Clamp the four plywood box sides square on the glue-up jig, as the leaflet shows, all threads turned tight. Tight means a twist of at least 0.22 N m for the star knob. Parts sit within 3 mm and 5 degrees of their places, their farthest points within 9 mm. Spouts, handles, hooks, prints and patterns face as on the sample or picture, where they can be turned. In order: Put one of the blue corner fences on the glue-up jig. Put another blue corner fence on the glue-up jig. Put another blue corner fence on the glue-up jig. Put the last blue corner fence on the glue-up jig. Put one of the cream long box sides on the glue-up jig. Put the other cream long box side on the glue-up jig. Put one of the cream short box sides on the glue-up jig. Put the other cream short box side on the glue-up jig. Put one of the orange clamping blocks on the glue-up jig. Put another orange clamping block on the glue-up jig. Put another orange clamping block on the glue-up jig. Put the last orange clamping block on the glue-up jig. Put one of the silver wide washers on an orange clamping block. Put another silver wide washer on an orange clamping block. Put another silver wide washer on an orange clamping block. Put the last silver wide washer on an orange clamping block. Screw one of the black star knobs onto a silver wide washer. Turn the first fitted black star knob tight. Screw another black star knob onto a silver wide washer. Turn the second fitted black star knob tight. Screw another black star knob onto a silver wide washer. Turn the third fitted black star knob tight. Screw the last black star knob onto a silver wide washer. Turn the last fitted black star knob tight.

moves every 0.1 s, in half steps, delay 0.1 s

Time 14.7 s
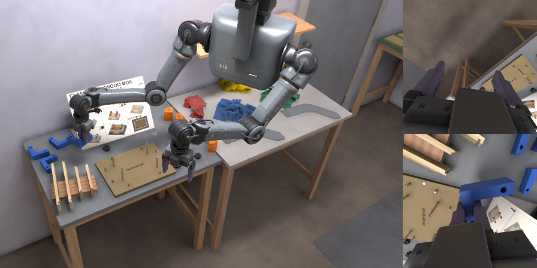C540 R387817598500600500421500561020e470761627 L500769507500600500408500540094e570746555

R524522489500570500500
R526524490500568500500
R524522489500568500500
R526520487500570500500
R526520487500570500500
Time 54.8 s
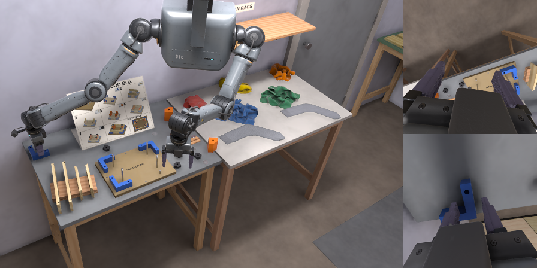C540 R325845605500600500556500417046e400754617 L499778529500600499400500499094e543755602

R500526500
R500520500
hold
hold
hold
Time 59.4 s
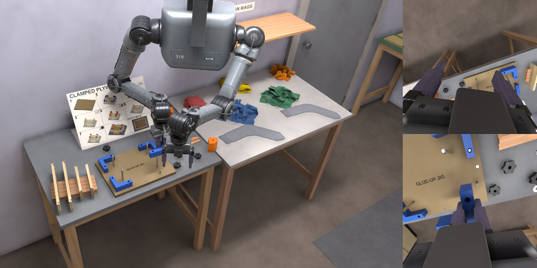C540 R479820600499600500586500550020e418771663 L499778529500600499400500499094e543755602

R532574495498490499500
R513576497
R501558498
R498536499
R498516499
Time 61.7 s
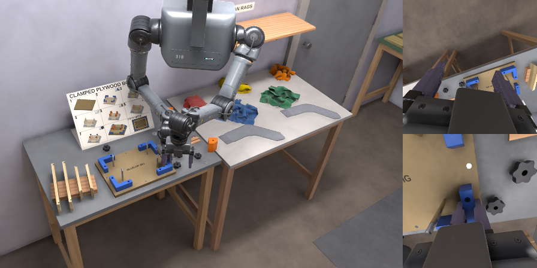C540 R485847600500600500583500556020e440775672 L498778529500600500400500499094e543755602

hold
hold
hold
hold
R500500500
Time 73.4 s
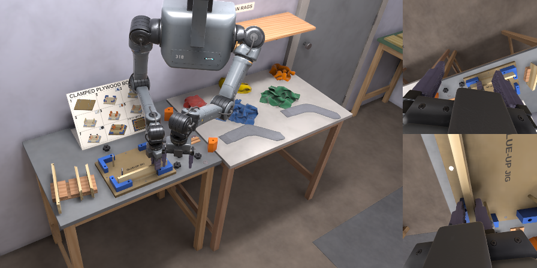C540 R472839586501600500444500583022e443776671 L499778529500600500400500499094e543755602

R496462499502502501516
R480446489500510500500
R461440479500520500500
R437458467500532500500
R417480456500540500500
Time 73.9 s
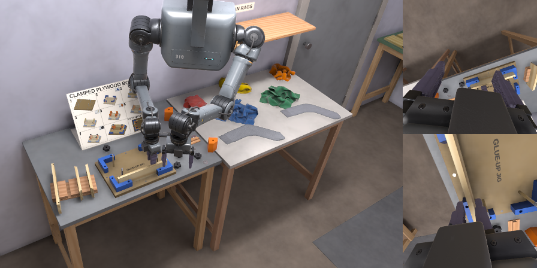C540 R466827583500600500453500589025e443776671 L499778529500600500400500499094e543755602

R408494451502544501500
R405498449502546501500
R403500448499548502500
R404500450499548502500
R404498450500548500500
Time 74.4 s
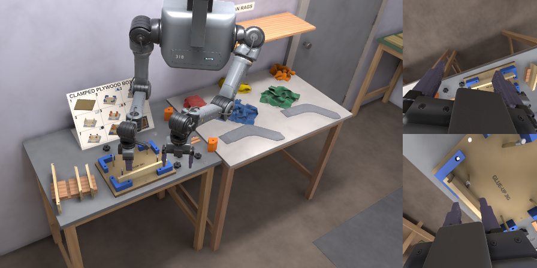C540 R437826568501600500500500600038e446778657 L499778529500600499400500499094e543755602

R402498449500548500500
R403500448500546503500
R404500450500546503500
R404498450499548502500
R405498449499548502500
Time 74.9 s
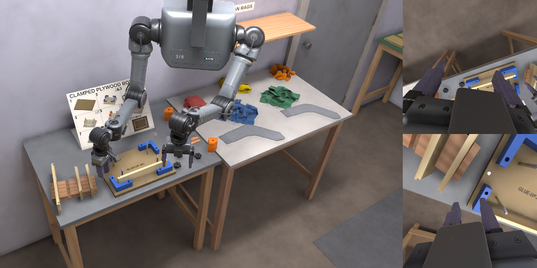C540 R411825554501600500544500590038e440777638 L499778529500600499400500499094e543755602

R405498449499546502500
R402498449500546500500
R404498450500548500500
R405498449500548503500
R408500451500544503500
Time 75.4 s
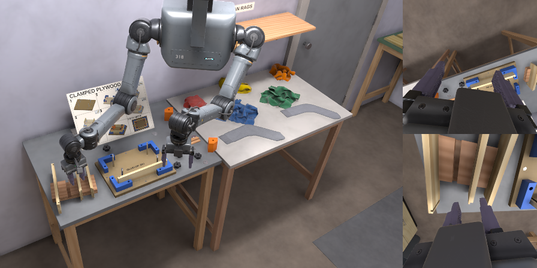C540 R384825540500600500579499561038e430768615 L499778529500600499400500499094e543755602

R413502455499542502500
R432516466499532502500e465448441
R455532476499522502500e473458457
R479536488499512502500
R494530495
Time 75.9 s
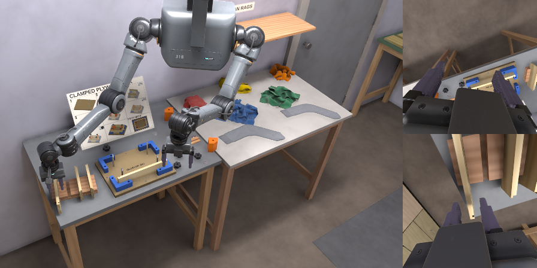C540 R369831531500600500593500537038e421755600 L498778529500600499400500499094e543755602

R498518499
hold
hold
hold
hold
hold
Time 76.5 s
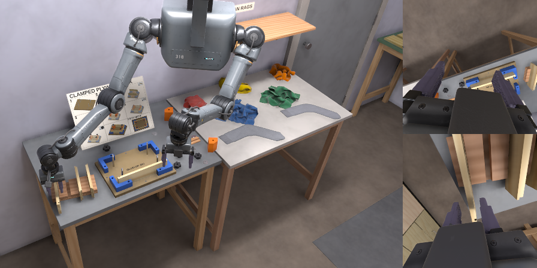C540 R368833531500600500593500537038e421754599 L499778529500600500400500499094e543755602

R500510503500500500494
R500522503
R500528503
R499528502
R500526500
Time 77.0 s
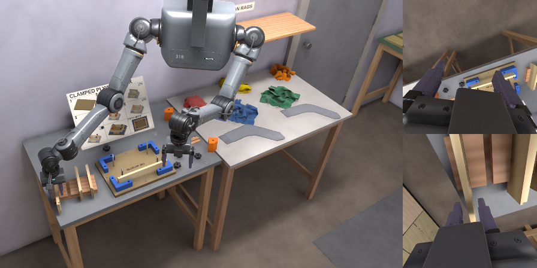C540 R368838532500600500593500537032e420753598 L499778529500600499400500499094e543755602

R500520500
R498510499
R500504500
hold
hold
R500500500500500500468
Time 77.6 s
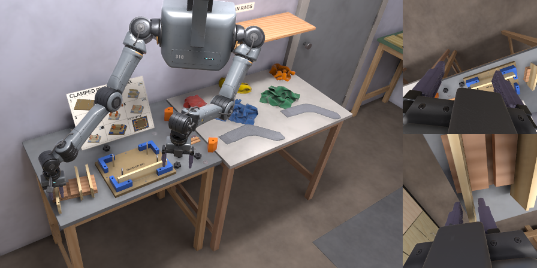C540 R368841532500600500593500537032e419751597 L499778529500600499400500499094e543755602

hold
hold
hold
hold
hold
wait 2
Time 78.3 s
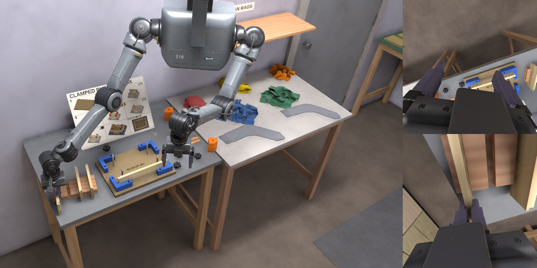C540 R368841532500600500593500537011e419751597 L499778529500600500400500499094e543755602

R500490500
R500472500
R505448504501494498500
R515422510503482500500
R533422519502466501500
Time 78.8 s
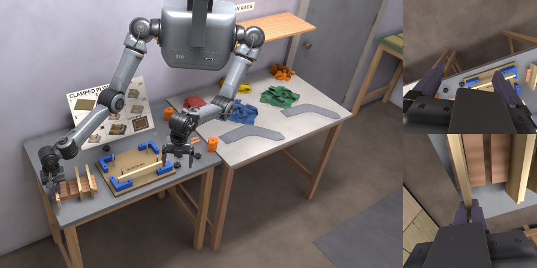C540 R370830533500600500590500543011e423757602 L499778529500600500400500499094e543754602

R554444528500446500500
R565468537501434498500
R568482540501428498500
R568490540501424498500
R570492541502424501500
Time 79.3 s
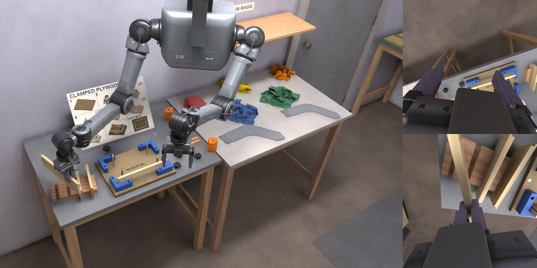C540 R385821541500600499555501583011e429768617 L499778529500600500400500499094e543754602

R570492541502424501500
R568492540501424498500
R568490540501426498500
R568490540500426500500e548516549
R568492540500428500500
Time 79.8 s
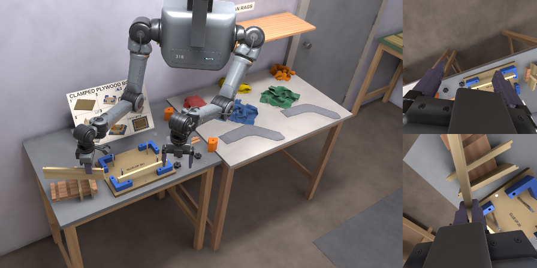C540 R406818553500600500478500598011e442776636 L499778529500600500400500499094e543754602

R562492538500432500500
R553498530502442501500
R541508523502456501500
R527518514500472500500
R512524507498486499500
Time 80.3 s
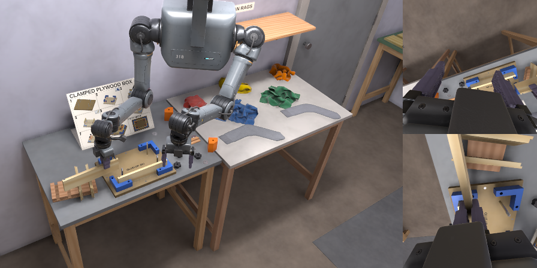C540 R419819561500600500435500576011e450778645 L499778529500600500400500499094e543754602

R503522503
hold
hold
hold
hold
R500490500e498490499 L500490500e500490500
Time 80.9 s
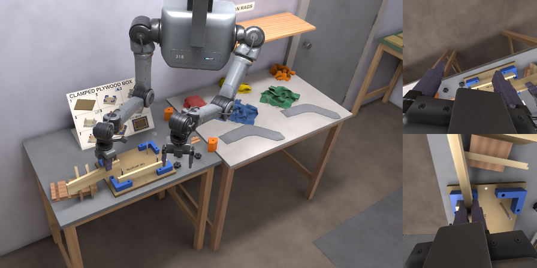C540 R419822561500600500433500575011e450778646 L499778529500600500400500499094e543754602

R500474500e498474499 L500474500e500474500
R498462499e498462499 L498462499e500462500
R498462499e498460499 L498462499e500462500
R500472500e498470499 L500474500e500472500
Re500486500
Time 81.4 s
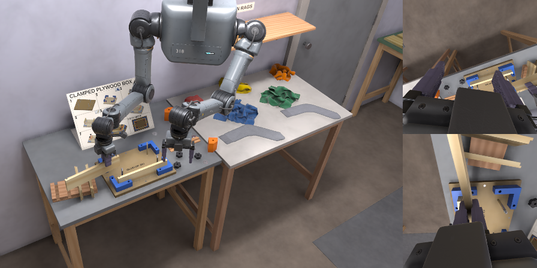C540 R419814561500600500434500575011e450770646 L498769529500600499400500499094e543746602

hold
hold
L500498500
hold
R500498500 B500500498
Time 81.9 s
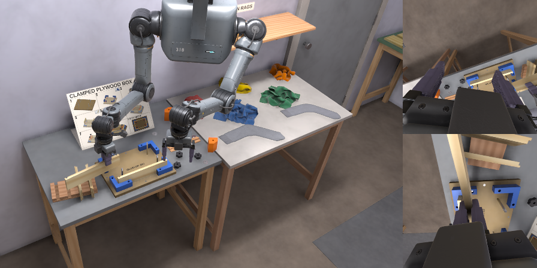C540 R419813561500600500434500575011e450769646 L499769529500600499400500499094e543746602

B500503490
B500507476
B500512460
B501516447
B501518438
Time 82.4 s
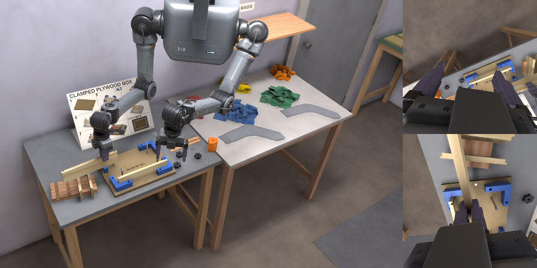C540 R413813572500600500442500582011e454769652 L488769531500600500401500510094e541746598

B501519433
B501520432
B501519435
B501517443
R498498499502500501500 B501513454
